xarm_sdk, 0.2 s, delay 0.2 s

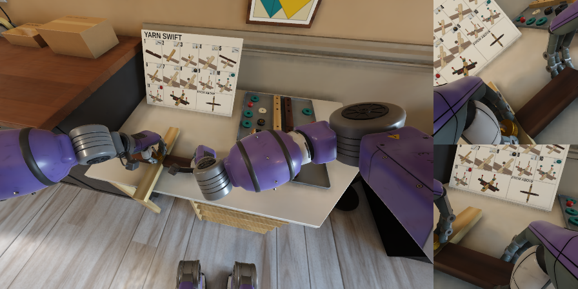R 436 91 23, 8 42 -91, 98 -18 0, 35, tips 15 23 124, 21 72 126, 4 73 125, -13 68 121. L 457 219 40, 0 0 -100, -93 36 0, 22, tips 16 -30 124, 24 -65 125, 6 -68 126, -10 -40 64. Base. Head 2 54. Camera 186 3 499, 58 2 -81, 3 -100 0
right.set_servo_cartesian([435.7, 91.0, 23.4, 179.8, -25.1, 79.9])
right.set_gripper_position(308)
right.move_thumb(14.9, 22.6, 124.1)
right.move_index(20.9, 72.3, 125.6)
right.move_middle(3.8, 72.6, 125.4)
right.move_ring(-12.9, 68.2, 121.5)
left.set_servo_cartesian([457.5, 218.8, 40.2, 180.0, 0.1, -110.8])
left.set_gripper_position(193)
left.move_thumb(15.7, -29.5, 123.9)
left.move_index(23.6, -65.1, 124.9)
left.move_middle(5.8, -67.5, 125.5)
left.move_ring(-10.0, -40.1, 63.6)
base.move(0.0, 0.0, 0.0)
head.move(1.9, 54.4)

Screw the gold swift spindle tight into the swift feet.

right.set_servo_cartesian([435.6, 90.7, 23.5, 179.9, -25.0, 79.8])
right.set_gripper_position(177)
right.move_thumb(16.5, 42.6, 119.0)
right.move_index(20.6, 61.3, 123.5)
right.move_middle(4.7, 65.6, 123.3)
right.move_ring(-12.7, 65.5, 120.7)
left.set_servo_cartesian([457.2, 219.0, 38.7, 179.6, 0.1, -138.9])
left.set_gripper_position(60)
left.move_thumb(17.1, -54.7, 114.7)
left.move_index(22.2, -52.1, 120.7)
left.move_middle(5.5, -51.3, 119.2)
left.move_ring(-10.0, -40.1, 59.0)
base.move(0.1, 0.0, 0.0)
